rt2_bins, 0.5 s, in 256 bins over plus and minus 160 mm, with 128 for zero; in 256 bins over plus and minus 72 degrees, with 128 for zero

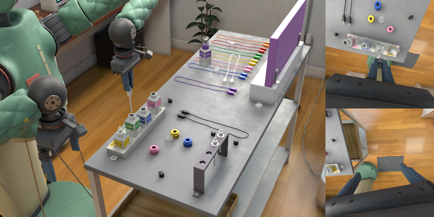R 523 -444 287, 0 0 -100, 0 -100 0, 110. L 511 8 240, 0 0 -100, -18 -98 0, 13. Base. Camera 1051 -1091 998, -29 76 -58, 95 32 -4

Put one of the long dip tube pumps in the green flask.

0 128 128 128 128 128 128 0 128 129 79 128 128 128 234 128 128 128
